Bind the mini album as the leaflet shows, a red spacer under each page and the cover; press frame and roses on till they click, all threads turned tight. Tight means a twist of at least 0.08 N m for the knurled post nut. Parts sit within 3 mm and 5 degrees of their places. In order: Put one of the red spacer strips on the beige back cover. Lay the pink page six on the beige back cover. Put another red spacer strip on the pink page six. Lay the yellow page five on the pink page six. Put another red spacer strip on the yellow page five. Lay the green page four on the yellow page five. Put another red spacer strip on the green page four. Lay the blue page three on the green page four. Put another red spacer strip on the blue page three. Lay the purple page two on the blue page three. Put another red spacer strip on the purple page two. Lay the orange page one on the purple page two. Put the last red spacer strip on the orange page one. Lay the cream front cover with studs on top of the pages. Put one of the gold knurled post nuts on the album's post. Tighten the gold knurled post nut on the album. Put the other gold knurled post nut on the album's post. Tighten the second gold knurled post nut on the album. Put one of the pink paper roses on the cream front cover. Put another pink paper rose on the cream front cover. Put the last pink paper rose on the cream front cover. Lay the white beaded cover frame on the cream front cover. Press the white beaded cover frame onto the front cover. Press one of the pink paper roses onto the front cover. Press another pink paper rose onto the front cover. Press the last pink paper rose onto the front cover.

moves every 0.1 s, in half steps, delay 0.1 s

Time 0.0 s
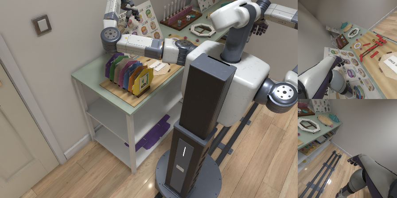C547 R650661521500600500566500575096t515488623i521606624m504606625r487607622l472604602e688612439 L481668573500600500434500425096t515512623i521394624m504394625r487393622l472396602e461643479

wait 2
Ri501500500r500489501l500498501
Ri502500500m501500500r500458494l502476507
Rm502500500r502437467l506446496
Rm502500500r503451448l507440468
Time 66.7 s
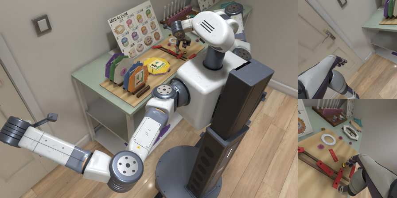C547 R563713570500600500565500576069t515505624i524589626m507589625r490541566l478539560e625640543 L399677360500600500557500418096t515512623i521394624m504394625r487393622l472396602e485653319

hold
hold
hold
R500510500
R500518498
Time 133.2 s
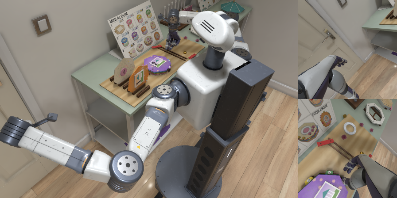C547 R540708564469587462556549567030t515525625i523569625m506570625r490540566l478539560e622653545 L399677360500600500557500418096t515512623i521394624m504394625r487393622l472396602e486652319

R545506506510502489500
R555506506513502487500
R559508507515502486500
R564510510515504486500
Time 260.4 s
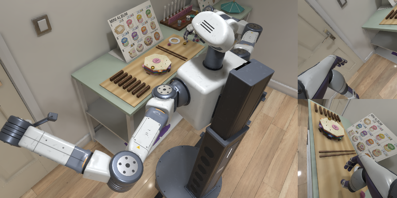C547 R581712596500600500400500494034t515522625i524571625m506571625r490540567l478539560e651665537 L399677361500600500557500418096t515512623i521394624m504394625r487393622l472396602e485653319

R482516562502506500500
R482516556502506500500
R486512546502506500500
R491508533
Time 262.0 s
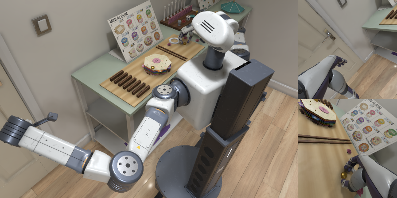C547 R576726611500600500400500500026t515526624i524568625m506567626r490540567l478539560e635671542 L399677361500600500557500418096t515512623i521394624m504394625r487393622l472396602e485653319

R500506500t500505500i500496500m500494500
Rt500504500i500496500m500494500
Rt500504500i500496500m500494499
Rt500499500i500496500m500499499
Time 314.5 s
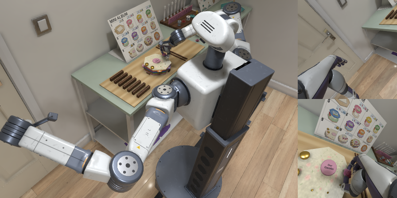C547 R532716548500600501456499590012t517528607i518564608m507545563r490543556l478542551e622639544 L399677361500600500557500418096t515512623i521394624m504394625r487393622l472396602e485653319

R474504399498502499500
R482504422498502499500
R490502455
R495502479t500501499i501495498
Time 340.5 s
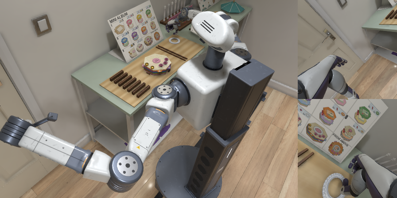C547 R551720628500600500424500565021t517522606i517572607m507544574r490540566l478539560e614659546 L399677361500600500557500418096t515512623i521394624m504394625r487393622l472396602e485653319

R500546500
R500550500
R500542500t500504500i500495500
R500530500
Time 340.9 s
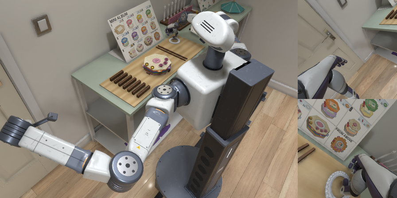C547 R551727628500600500424500565021t517522606i517572607m507544574r490540566l478539560e613663546 L399677361500600500557500418096t515512623i521394624m504394625r487393622l472396602e485653319

R500516500i501495500
Rt501502500i501495500
Rt501502500
Rt500502500i500496500
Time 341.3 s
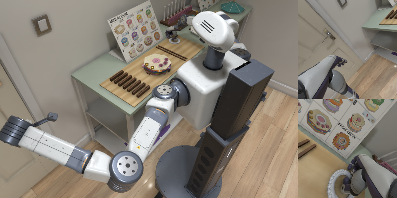C547 R551732628500600500424500565014t517526606i518566607m507544574r490540566l478539560e612666546 L399677361500600500557500418096t515512623i521394624m504394625r487393622l472396602e485653319

Rt500503500i500496500
Rt500504500i500496500
Rt500504500i500495500
Rt500504500i500495500
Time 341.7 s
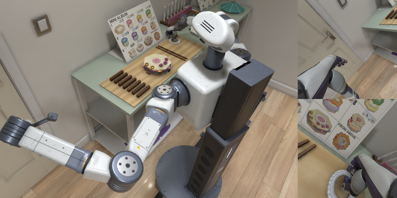C547 R551732628500600500424500565008t517530606i518561608m507544574r490540566l478539560e612666546 L399677361500600500557500418096t515512623i521394624m504394625r487393622l472396602e485653319

Rt500499500i500499500
Rt501502498i501498498m500500498r500500499l501500499
R500498500t501505497i501495497m500500497r500500497l501500497
R500490500t501507497i501494497m500500497
R496476493i501493497m500500497r500500497l501500497
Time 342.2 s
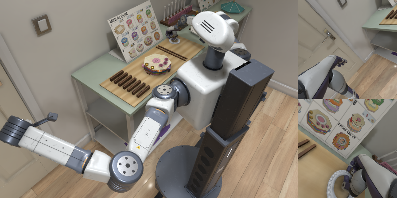C547 R551731628500600500424500565005t518531606i518559608m507544573r490540565l479539558e612666546 L399677361500600500557500418096t515512623i521394624m504394625r487393622l472396602e485653319

R489462480t500507497i501492497m500500497r500500497l501501497e525464500
R480458457m500500497e537448500 Le500500500
R466458432m500500497r500500497l500500498
R458466409498502500500t501507496m500500497l500500498
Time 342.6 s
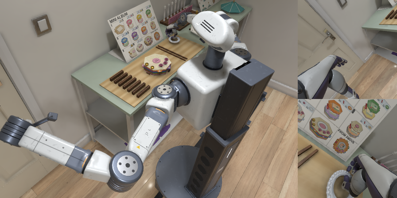C547 R549725625500600501424499565005t517532607i518559608m507544569r491540561l480540555e617659546 L399677361500600500557500418096t515512623i521394624m504394625r487393622l472396602e485653319

R449466395m500500497r500500497l500500498
R448470391498504500500
R445472389m500500497r499501498l500501499
R445472389
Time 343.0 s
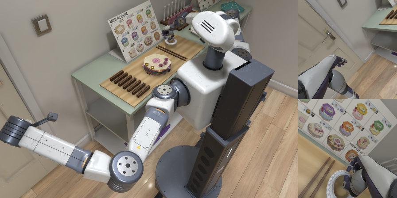C547 R540719606500600500425499566005t518532607i518559608m507544565r491540558l479540552e624648545 L399677361500600500557500418096t515512623i521394624m504394625r487393622l472396602e485653319

R445470389500502500500
R448472391500504498500m500501499r500501499l500501499
R448478391
R445486389498504500500
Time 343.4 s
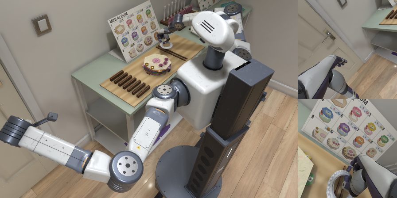C547 R530713585500600501426499567005t518532607i518559608m507544563r490541557l479541551e624640543 L399677361500600500557500418096t515512623i521394624m504394625r487393622l472396602e485653319

R445494388r500502499
R446500391498502500500
R450504399498502499500e444486499
R458506417e450486497
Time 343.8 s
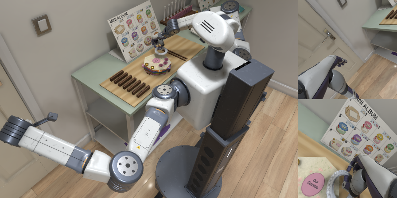C547 R520711563500600501427499568005t518532607i518559608m507545562r490543556l478541551e617637543 L399677361500600500557500418096t515512623i521394624m504394625r487393622l472396602e485653319

R472504441500502500500
R486504466
R495502487
hold
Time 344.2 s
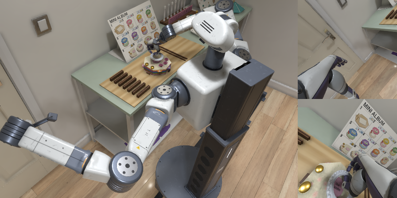C547 R513712550500600500428500569005t518532607i518559608m507545562r490543556l478541551e609635543 L399677361500600500557500418096t515512623i521394624m504394625r487393622l472396602e485653319

hold
hold
R500504500498500500500
R498512500497500503500
R499522502495500503500
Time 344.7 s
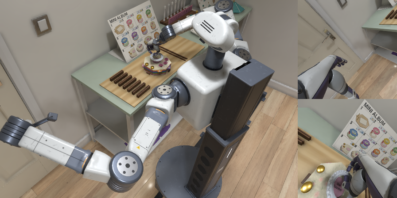C547 R513713550500600500428500569005t518532607i518559608m507545562r490543556l478541551e609636543 L399677361500600500557500418096t515512623i521394624m504394625r487393622l472396602e485653319

R499526502495500505500
R499528502495500503500
R498524500495500503500
R498516500
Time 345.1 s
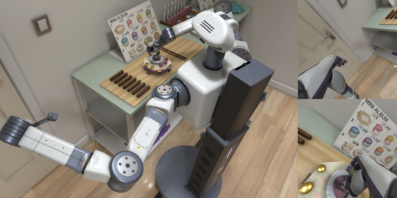C547 R513717550497600497428500569005t518532607i518559608m507545562r490543556l478541551e610639544 L399677361500600500557500418096t515512623i521394624m504394625r487393622l472396602e485653319

R500510500
hold
hold
hold
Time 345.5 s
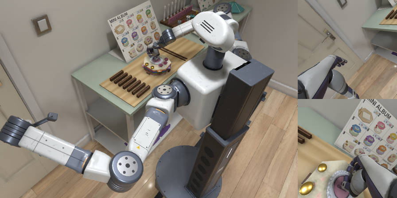C547 R513720550497600495428501569005t518532607i518559608m507545562r490543556l478541551e610640544 L399677361500600500557500418096t515512623i521394624m504394625r487393622l472396602e485653319

Rt500503498i501496498
Rt500499500i500499500
Rt500498500i500502500
Rt500495500i499504500
Rt500492500i499509499m500499503r500499502l500499501
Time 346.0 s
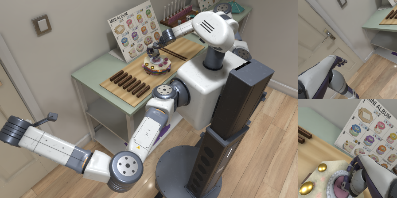C547 R513720550497600495428501569008t518530607i518560609m507545562r490543556l478541551e610640544 L399677361500600500557500418096t515512623i521394624m504394625r487393622l472396602e485653319

Rt499496499m500499506r500496504l500498505
Rt500500499i500504499m499500507r500499505
Rm499500506r500499503
R500494502t500501500m500500505r500501504l501500502
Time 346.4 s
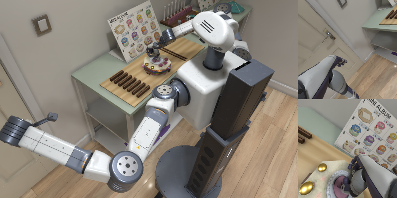C547 R513720550497600495428501569016t517526606i517568608m506544569r490541560l478539555e610640544 L399677361500600500557500418096t515512623i521394624m504394625r487393622l472396602e485653319

R500484502m500499504
R500466502r500501503l500500502e507476494
R502442501r500500502l500500502e510466491
R502434500e514464491
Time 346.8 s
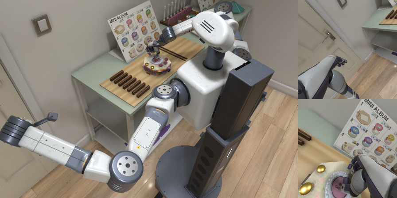C547 R513715551496600495428501569015t517526606i517568607m506543574r490542564l478539557e610639544 L399677361500600500557500418096t515512623i521394624m504394625r487393622l472396602e485653319

R500440500r500499501l500500502e512470491
R500462500
Rr500499501
Rl501500500
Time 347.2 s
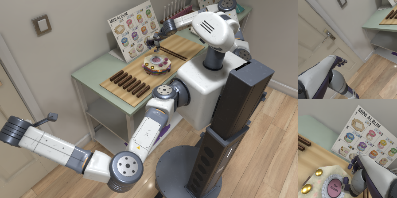C547 R513705551496600495428501569014t517526606i517568607m506543574r490541565l478539560e612633542 L399677361500600500557500418096t515512623i521394624m504394625r487393622l472396602e485653319

R500500500
hold
Ri500500501
Rt500498504i499504506m500500504
Rt500488513i500515515m499504522
Rt500474517i503528516m499527543
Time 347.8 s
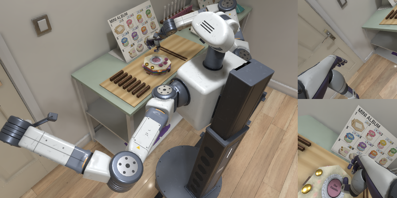C547 R513705551497600495428501569022t517522612i517575616m506543582r490540566l479539559e613633542 L399677361500600500557500418096t515512623i521394624m504394625r487393622l472396602e485653319

Rt500468512i504529509m500552544
Rt499476504i505516502m501555526
Rt498487498i504508498m501536506
Ri503503499m501516499
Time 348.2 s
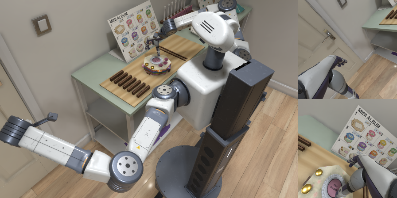C547 R513705551497600495428501569094t517491624i522602625m506597626r490540566l479539559e613633542 L399677361500600500557500418096t515512623i521394624m504394625r487393622l472396602e485653319

hold
hold
hold
hold
hold
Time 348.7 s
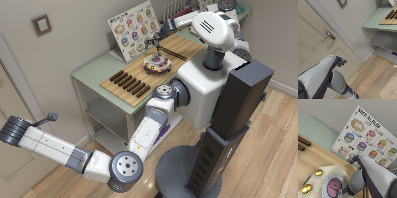C547 R513705551497600495428501569096t515488623i524604625m506606625r490540566l479539559e613633542 L399677361500600500557500418096t515512623i521394624m504394625r487393622l472396602e485653319

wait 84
R502502500500504500500t500514501i500492500m500491500
R503504497500510500500t500518501i500488500m500487500
R504506493502520500500t500516501i500489500m500487500
R506508490501530498500t500507500i500489500m500487500
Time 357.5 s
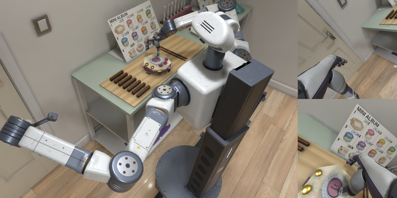C547 R513705550496600495431501572077t515502624i523593625m506596625r490540566l479539559e612633542 L399677361500600500557500418096t515512623i521394624m504394625r487393622l472396602e485653319

R509510488501538498500t500505500i500495500m500495500
R511512487501542498500i500495500m500495500e466488496
R511514485501542496500t500507500
R511512485503542495500t501520498i500491500m500490499r500500498l500500498
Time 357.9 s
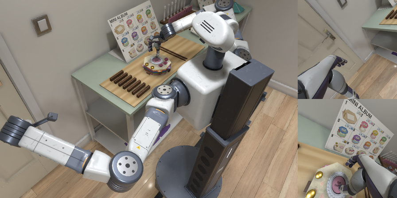C547 R515707548497600497451501587062t515509624i523586625m506587625r490540566l479539559e608632542 L399677361500600500557500418096t515512623i521394624m504394625r487393622l472396602e485653319

R511512485501542496500t500499500i500499500m500498500r499500500l500499500
R511512485501542498500r500500501l500500501
R509514488501542498500l500500501
R509516488501538498500e457500492
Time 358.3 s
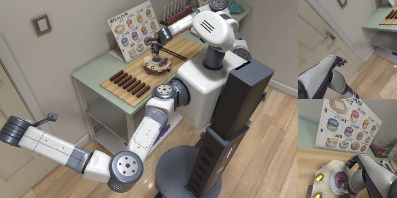C547 R518710545498600499478501598057t515511624i523583625m506583625r490540566l479539560e600631541 L399677361500600500557500418096t515512623i521394624m504394625r487393622l472396602e485653319

R506520490501530496500
R504524493501520498500
R503528495500510498500
R502530500
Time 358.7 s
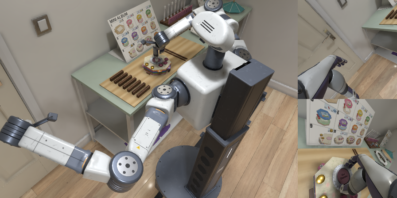C547 R519714544500600500497500600060t515509624i523584625m506584625r490540566l479539560e593631540 L399677361500600500557500418096t515512623i521394624m504394625r487393622l472396602e485653319

R502532500
R502536500m500501501
hold
Rt500501501
hold
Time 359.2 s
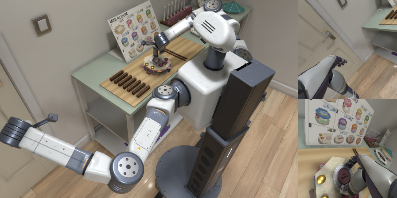C547 R519714544499600501498499600060t515509624i523584625m506584625r490540566l479539560e593633540 L400677360500600500557500418096t515512623i521394624m504394625r487393622l472396602e485653319

Ri501501500
hold
Rt501501501m500501502
hold
R502532500t500512500i500488500m500489501
R502526500
R501514498500500498500i500488500m500488500
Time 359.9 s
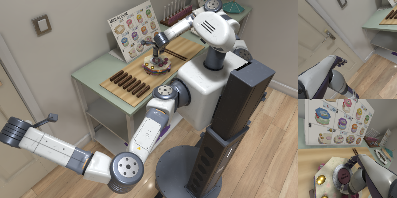C547 R519714544499600501498499600055t515509625i524576625m506583625r490540566l479539560e593633540 L400677360500600500557500418096t515512623i521394624m504394625r487393622l472396602e485653319

R503500495i500488500m500488500
R506490490t500512500i500488500m500488500
R507482486t500511500i500488500m500488500e505480495
R511480477t500511500i500494500m500488500
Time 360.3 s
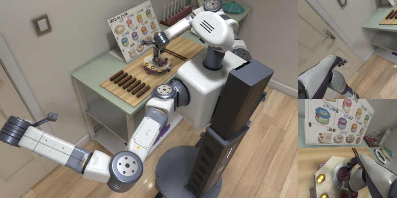C547 R519713543500600500498500600030t515522625i524563626m506569625r490540566l479539560e593632540 L399677361500600500557500418096t515512623i521394624m504394625r487393622l472396602e485653319

R512486471t500511500i500496500m500495500
R513494468t500507500m500495500
R514498470t502520493i498489496m499489495r500500498l500500499
R516498470t500503500i499500500m500497500r499500500l501500500
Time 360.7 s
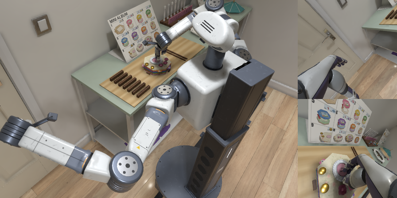C547 R522711537500600500498500600010t515533624i524557625m506559625r490540566l479539560e594629539 L399677361500600500557500418096t515512623i521394624m504394625r487393622l472396602e485653319

R517496467t502516494i498494497m500494497r500500499l500500499
R516498470t500494502i501505501m501504502r500500501l500500501
R512502473i501504501
R510510479
